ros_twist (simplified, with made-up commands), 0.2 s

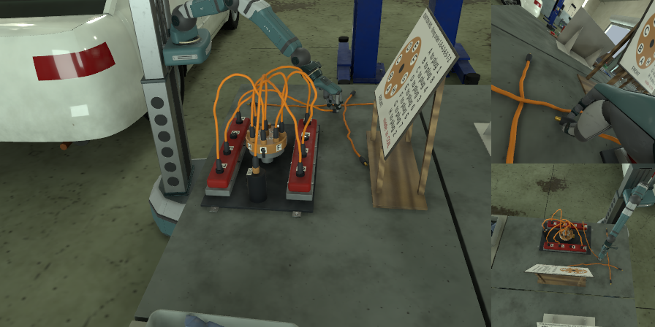R 676 -455 879, 15 -4 -99, 72 -68 14, 3, tips 15 34 124, 16 58 125, 7 45 62. Base. Camera 430 -2005 1660, -6 84 -55, 100 3 -7

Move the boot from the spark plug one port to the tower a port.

twist: {linear: {x: -0.002, y: 0.078, z: -0.029}, angular: {x: -0.08, y: 0.09, z: 0.16}}
gripper: {position: 0.000}
thumb: {thumb_x: 0.000, thumb_y: 0.000, thumb_z: 0.000}
index: {index_x: 0.000, index_y: 0.000, index_z: 0.000}
middle: {middle_x: 0.000, middle_y: 0.000, middle_z: 0.000}
cmd_vel: {linear: {x: 0.000, y: 0.000}, angular: {z: 0.00}}
